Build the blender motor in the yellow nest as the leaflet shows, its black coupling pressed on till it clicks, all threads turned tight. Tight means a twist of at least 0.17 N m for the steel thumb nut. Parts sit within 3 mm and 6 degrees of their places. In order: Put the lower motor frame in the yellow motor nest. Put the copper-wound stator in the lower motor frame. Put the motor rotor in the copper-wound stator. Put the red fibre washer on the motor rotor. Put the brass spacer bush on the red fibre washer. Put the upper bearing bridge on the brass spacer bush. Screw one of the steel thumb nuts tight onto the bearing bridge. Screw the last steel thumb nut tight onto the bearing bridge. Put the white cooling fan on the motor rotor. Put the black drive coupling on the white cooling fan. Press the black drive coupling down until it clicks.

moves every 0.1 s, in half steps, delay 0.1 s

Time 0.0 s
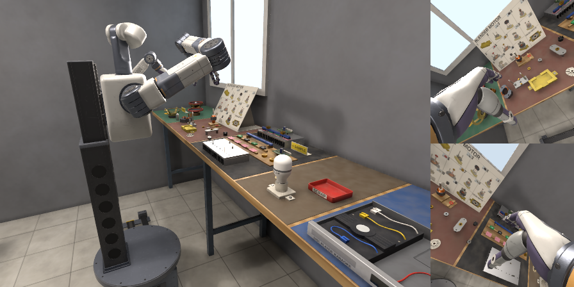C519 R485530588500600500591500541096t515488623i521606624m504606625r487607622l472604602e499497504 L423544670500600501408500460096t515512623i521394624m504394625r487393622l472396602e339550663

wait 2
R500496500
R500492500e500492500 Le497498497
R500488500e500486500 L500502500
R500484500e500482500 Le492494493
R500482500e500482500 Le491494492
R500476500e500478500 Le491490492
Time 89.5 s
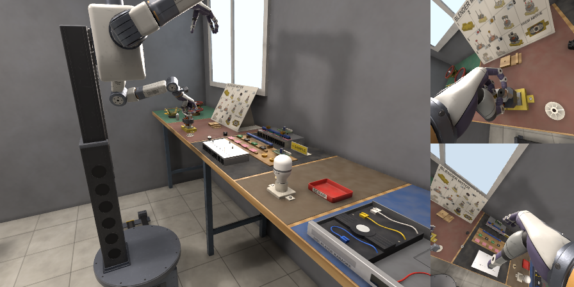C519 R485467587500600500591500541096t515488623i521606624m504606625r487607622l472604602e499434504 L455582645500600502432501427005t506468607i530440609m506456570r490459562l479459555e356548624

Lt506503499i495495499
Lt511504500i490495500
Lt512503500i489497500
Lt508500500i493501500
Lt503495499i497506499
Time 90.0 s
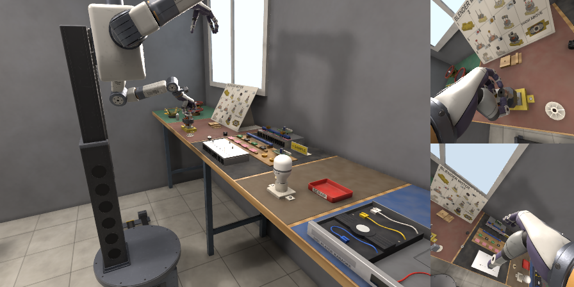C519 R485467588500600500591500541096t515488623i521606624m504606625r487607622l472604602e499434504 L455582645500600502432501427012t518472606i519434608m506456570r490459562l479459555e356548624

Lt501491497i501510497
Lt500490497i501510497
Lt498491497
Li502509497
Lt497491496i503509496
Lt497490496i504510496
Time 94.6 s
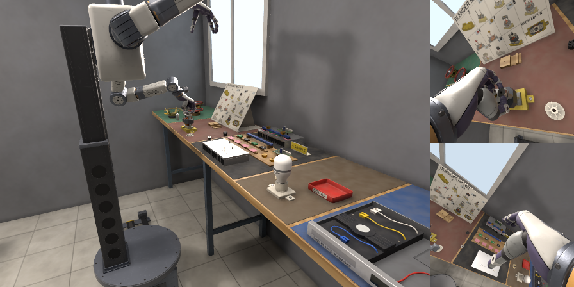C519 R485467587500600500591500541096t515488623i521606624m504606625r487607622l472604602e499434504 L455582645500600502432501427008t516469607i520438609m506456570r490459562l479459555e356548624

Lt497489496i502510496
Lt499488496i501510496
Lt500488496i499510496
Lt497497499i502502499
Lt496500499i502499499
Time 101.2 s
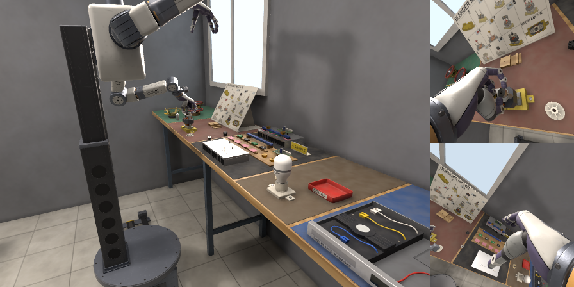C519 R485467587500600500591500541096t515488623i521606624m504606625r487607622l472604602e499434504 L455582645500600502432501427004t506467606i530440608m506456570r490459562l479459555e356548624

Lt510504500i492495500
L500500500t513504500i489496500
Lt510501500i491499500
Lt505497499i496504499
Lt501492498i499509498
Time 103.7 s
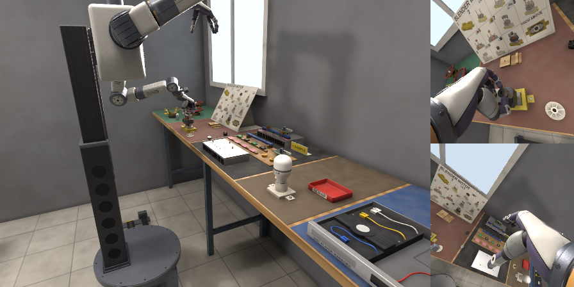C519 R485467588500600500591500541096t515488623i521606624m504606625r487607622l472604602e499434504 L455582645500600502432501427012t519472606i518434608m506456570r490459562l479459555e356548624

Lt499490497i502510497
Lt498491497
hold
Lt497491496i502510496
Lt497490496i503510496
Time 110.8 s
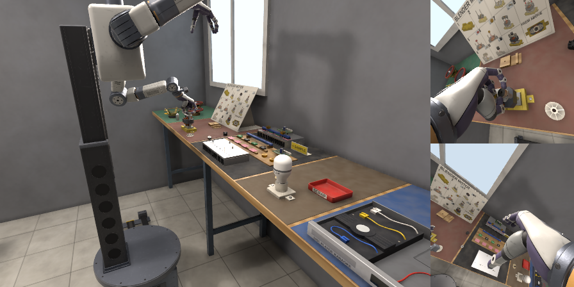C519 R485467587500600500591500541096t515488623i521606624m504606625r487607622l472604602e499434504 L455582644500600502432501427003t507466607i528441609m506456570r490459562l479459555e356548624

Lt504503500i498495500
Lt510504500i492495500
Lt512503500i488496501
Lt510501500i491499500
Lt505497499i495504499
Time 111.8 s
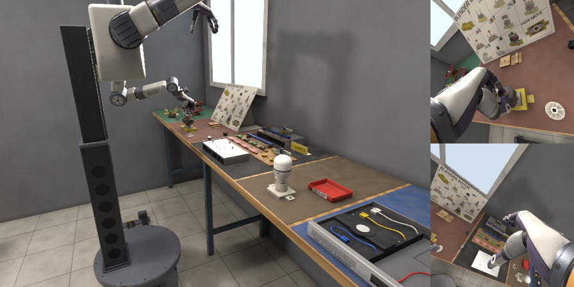C519 R485467588500600500591500541096t515488623i521606624m504606625r487607622l472604602e499434504 L455582645500600502432501427008t519470607i518438609m506456570r490459562l479459555e356548624

Lt497490496i503509496
Lt497490496i504510496
Lt497489496
Lt498488496i502511496
Lt498488496
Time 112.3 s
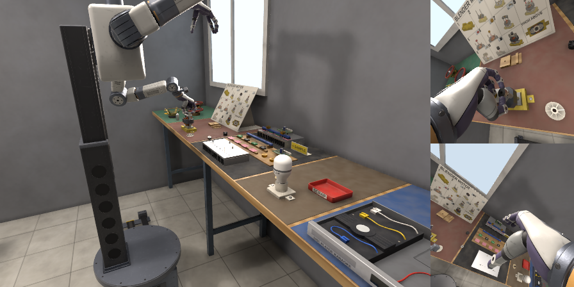C519 R485467588500600500591500541096t515488623i521606624m504606625r487607622l472604602e499434504 L455582645500600502432501427007t513469607i524439609m506456570r490459562l479459555e356548624

Lt500488496
Lt497498499i502501499
Lt497501499i503498499
Lt497502500i503497500
Lt501503500i499496500
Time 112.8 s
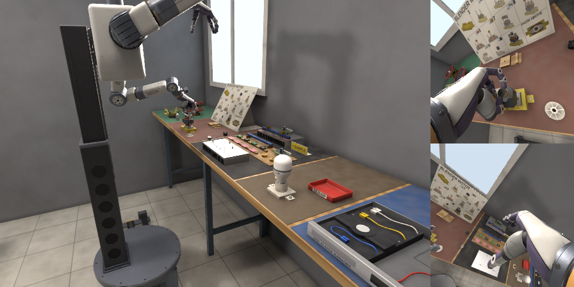C519 R485467587500600500591500541096t515488623i521606624m504606625r487607622l472604602e499434504 L455582645500600502432501427004t506467606i529440608m506456570r490459562l479459555e356548624

Lt507504500i494495500
Lt512504500i489495500
Lt512503500i489497500
Lt507499499i494502499
Lt503494498i499507498
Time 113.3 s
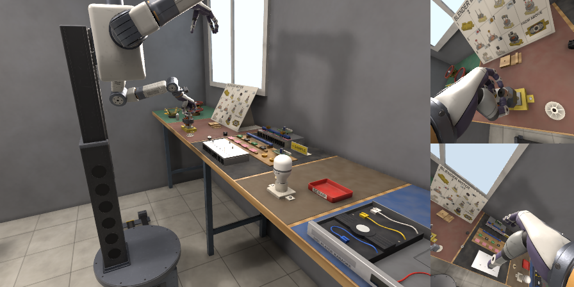C519 R485467588500600500591500541096t515488623i521606624m504606625r487607622l472604602e499434504 L455582645500600502432501427012t517472606i520433609m506456570r490459562l479459555e356548624

Lt500490497i501511497
Lt498491497i501510497
Li502509497
Lt498491497
Lt498491496i503510496
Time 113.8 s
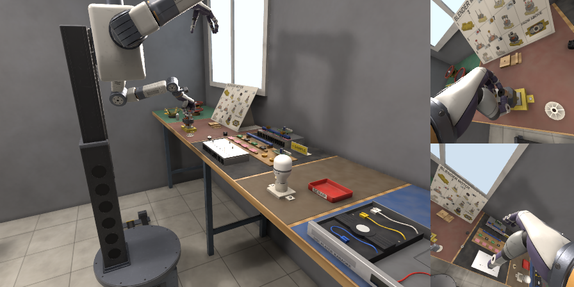C519 R485467587500600500591500541096t515488623i521606624m504606625r487607622l472604602e499434504 L455582645500600502432501427008t518470606i518438608m506456570r490459562l479459555e356548624

Lt497490496i503510496
Lt497489496i503510496
Lt497489496i502510496
Lt498488496i501511496
hold
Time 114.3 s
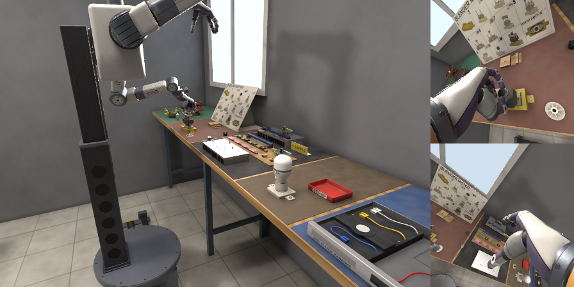C519 R485467587500600500591500541096t515488623i521606624m504606625r487607622l472604602e499434504 L455582645500600502432501427006t512469607i525439609m506456570r490459562l479459555e356548624

Lt497497500i502502500
Lt497500500i502499500
Lt496502500i502497500
Lt499503499i501496499
Lt505503500i497495500
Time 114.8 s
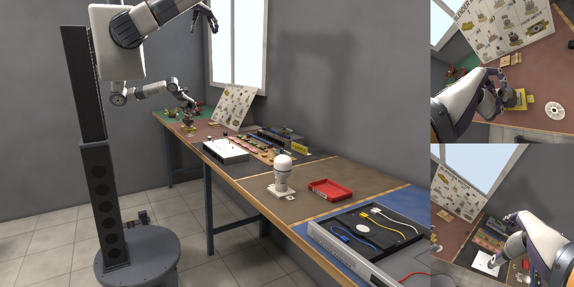C519 R485467588500600500591500541096t515488623i521606624m504606625r487607622l472604602e499434504 L455582645500600502432501427005t506467607i530440609m506456570r490459562l479459555e356548624

Lt511504500i491495500
Lt513503500i489496500
Lt509501499i492500499
Lt504496499i496505499
Lt501492498i500510498
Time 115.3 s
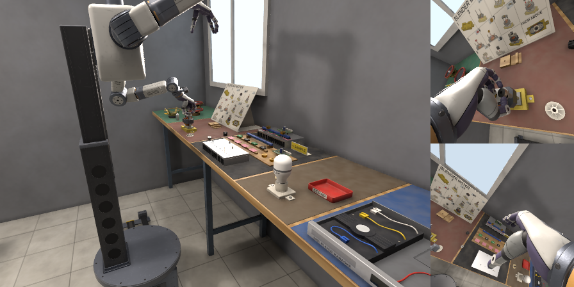C519 R485467588500600500591500541096t515488623i521606624m504606625r487607622l472604602e499434504 L455582645500600502432501427012t519472606i519434608m506456570r490459562l479459555e356548624

Lt500490497i501511497
Lt498491497
Li502509496
Lt497491497i503510496
Lt497490496i504510496
Lt497490496
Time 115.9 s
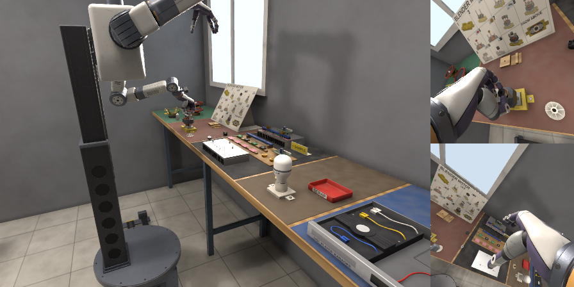C519 R485467587500600500591500541096t515488623i521606624m504606625r487607622l472604602e499434504 L455582645500600502432501427008t517469607i519438609m506456570r490459562l479459555e356548624

Lt497489496i502511496
Lt498489496i501511495
Lt499488496
Li499510496
Lt497499500i503501500
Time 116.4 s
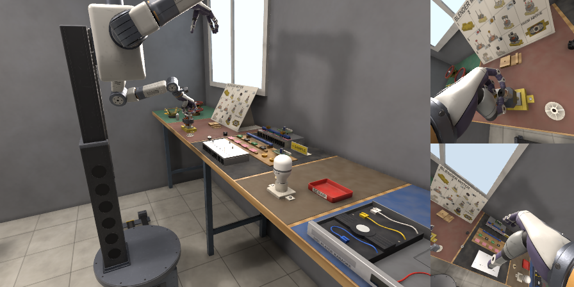C519 R485467587500600500591500541096t515488623i521606624m504606625r487607622l472604602e499434504 L455582645500600502432501427005t509468607i526440609m506456570r490459562l479459555e356548624

Lt496502500i503498500
Li502496500
Lt502503500i498495500
Lt509503500i493495500
Lt513503500i489496500
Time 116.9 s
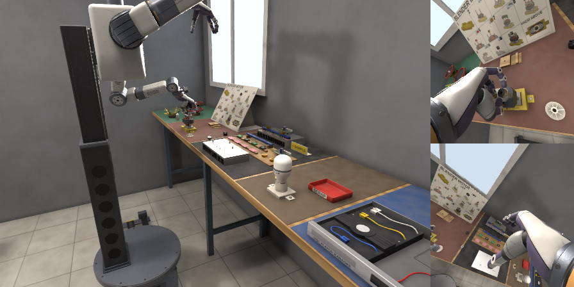C519 R485467588500600500591500541096t515488623i521606624m504606625r487607622l472604602e499434504 L455582645500600502432501427007t506469607i529437609m506456570r490459562l479459555e356548624

Lt511502499i490499499
Lt506499499i495503499
Lt502494498i499508498
Lt501490497i502511497
Lt499491497i502510497
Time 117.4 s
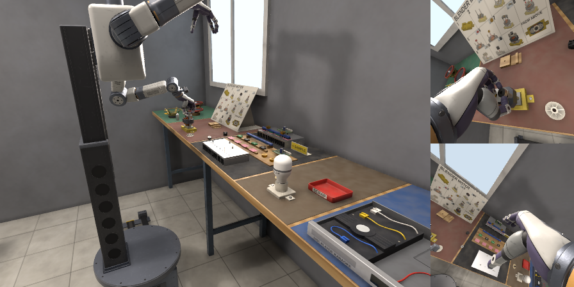C519 R485467588500600500591500541096t515488623i521606624m504606625r487607622l472604602e499434504 L455582645500600502432501427009t519470606i518437608m506456570r490459562l479459555e356548624

Lt498491497
Lt497491497i502509496
Li503509496
Lt497490496
Lt497489496i503510496
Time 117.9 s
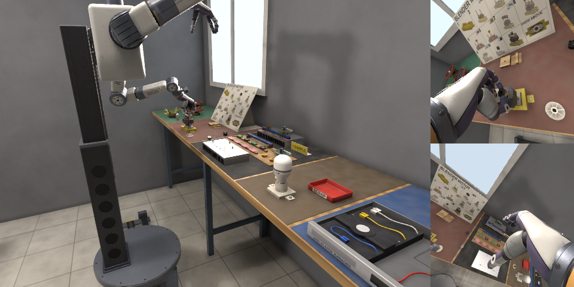C519 R485467587500600500591500541096t515488623i521606624m504606625r487607622l472604602e499434504 L455582645500600502432501427008t517469607i520438609m506456570r490459562l479459555e356548624

Lt497489496i502511496
Lt498488496i501511496
hold
Lt498498500i503502500
Lt497501500i503499500
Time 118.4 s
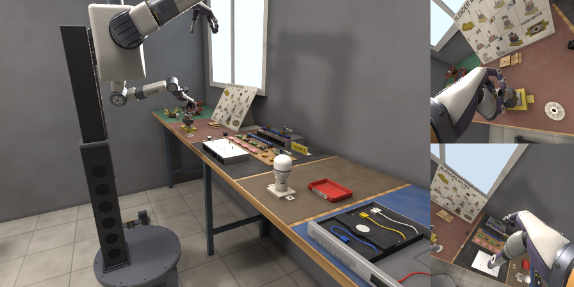C519 R485467587500600500591500541096t515488623i521606624m504606625r487607622l472604602e499434504 L455582644500600502432501427004t508467607i527441609m506456570r490459562l479459555e356548624

Lt496502499i503497499
Lt500503499i500496499
Lt506503500i495495500
L500500500t512504500i490495500
Lt512503500i489497500
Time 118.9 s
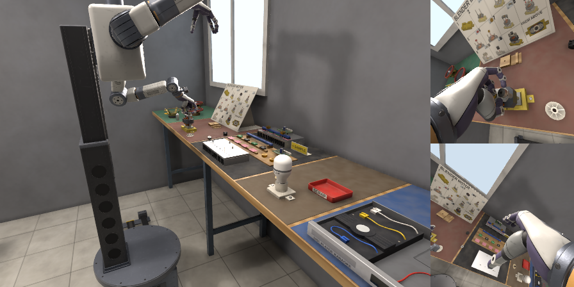C519 R485467588500600500591500541096t515488623i521606624m504606625r487607622l472604602e499434504 L455582645500600502432501427008t507470606i528436608m506456570r490459562l479459555e356548624

Lt508500499i493501499
Lt504495499i498506499
Lt501491498i501510498
Lt500490497i501511497
Lt498491497
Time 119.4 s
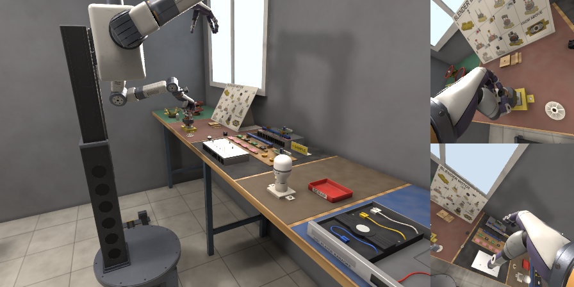C519 R485467588500600500591500541096t515488623i521606624m504606625r487607622l472604602e499434504 L455582645500600502432501427008t519470606i518437608m506456570r490459562l479459555e356548624

Lt497491497i502509496
Li503509496
Lt497490496i504510495
Lt497490496
Lt497489496i503511496
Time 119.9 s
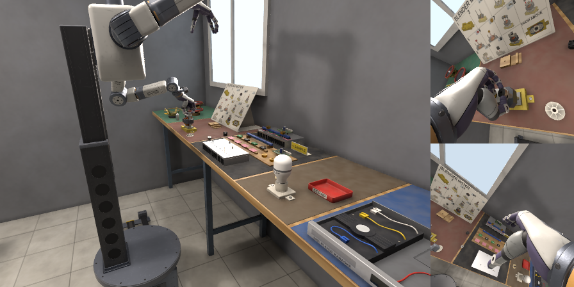C519 R485467587500600500591500541096t515488623i521606624m504606625r487607622l472604602e499434504 L455582645500600502432501427007t516469607i521438609m506456570r490459562l479459555e356548624

Lt497488496
Li500511496
hold
Lt497500500i502500500
Lt497502500i503497500
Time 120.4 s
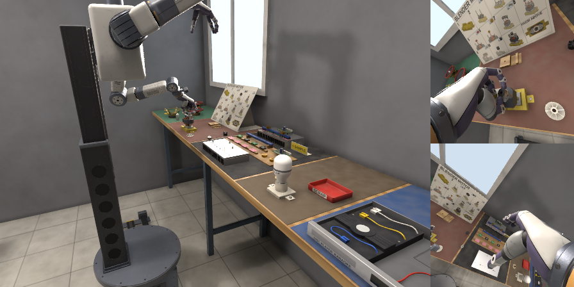C519 R485467587500600500591500541096t515488623i521606624m504606625r487607622l472604602e499434504 L455582645500600502432501427003t508467607i528441609m506456570r490459562l479459555e356548624

Li502496500
Lt503503499i497495499
Lt510504499i492495499
Lt513504500i489496500
Lt510502500i491499500
